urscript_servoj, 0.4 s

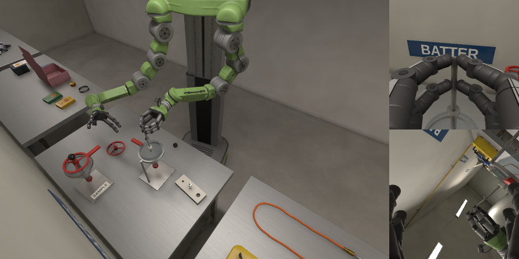R joints 37 19 18 53 -127 113 -77, 617 -291 307, 58 82 0, -62 44 -65, 126, tips 19 -74 147, 18 74 147, -18 74 147, -18 -74 147. L joints -35 -28 60 76 108 42 -44, 609 -22 388, 100 -8 -3, -8 -100 0, 3, tips 19 10 147, 18 -10 147, -18 -9 147, -18 10 146. Torso joints 769. Base. Camera 1114 478 1073, -62 -30 -73, -40 92 -4
servoj([0.6515, 0.3330, 0.3169, 0.9278, -2.2180, 1.9655, -1.3453]) # right
rq_move(0) # right
set_thumb([0.019, -0.074, 0.147]) # right
set_index([0.018, 0.074, 0.147]) # right
set_middle([-0.018, 0.074, 0.147]) # right
set_ring([-0.018, -0.074, 0.147]) # right
servoj([-0.6193, -0.4958, 1.0427, 1.3228, 1.8912, 0.7249, -0.7646]) # left
rq_move(248) # left
set_thumb([0.019, 0.010, 0.147]) # left
set_index([0.018, -0.010, 0.147]) # left
set_middle([-0.018, -0.009, 0.147]) # left
set_ring([-0.018, 0.010, 0.146]) # left
set_torso([0.769])
set_base([0.000, 0.000, 0.0000])

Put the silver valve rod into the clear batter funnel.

servoj([0.6520, 0.3334, 0.3166, 0.9275, -2.2181, 1.9666, -1.3464]) # right
set_ring([-0.018, -0.073, 0.147]) # right
servoj([-0.6180, -0.4215, 0.8420, 1.2980, 1.7073, 0.6506, -0.4981]) # left
rq_move(255) # left
set_thumb([0.019, 0.003, 0.144]) # left
set_index([0.018, 0.001, 0.142]) # left
set_middle([-0.018, 0.001, 0.143]) # left
set_ring([-0.018, 0.001, 0.142]) # left
set_base([0.000, 0.000, -0.0003])
